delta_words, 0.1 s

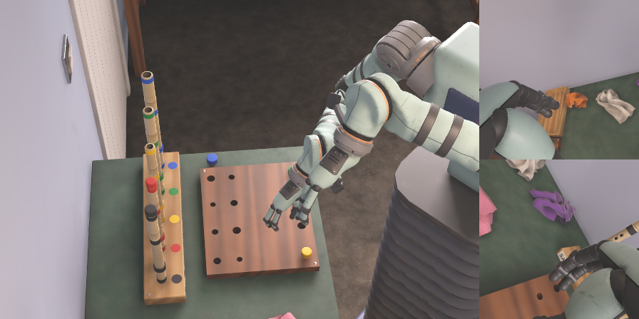R 91 1524 1082, -3 100 -2, -82 -3 -56, 39, tips 13 14 104, 20 65 105, 5 66 105. L 128 1071 804, 0 100 0, 69 0 73, 81, tips 13 10 103, 18 -89 104, 3 -90 105. Base. Camera 1668, -1 77 64, 100 1 0

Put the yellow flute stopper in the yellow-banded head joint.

R right 45 down 44 near 2 ccw 1 tipright 1 open 1t500500500i500500500m500500500 L right 0 tipaway 0 B500500500
